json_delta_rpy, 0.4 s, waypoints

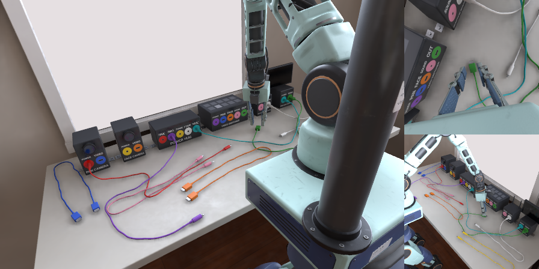R 507 -204 827, 16 -19 -97, -75 -66 1, 34. Base. Camera -208 390 1303, 79 -36 -50, -46 -88 -10

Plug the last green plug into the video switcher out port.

{"arm": {"position": {"x": -3.3, "y": 2.8, "z": -25.0}, "rotation": {"roll": 0.0, "pitch": 0.0, "yaw": -0.5}}, "base": {"forward": 0.2, "left": 0.0, "turn_left": 0.0}}
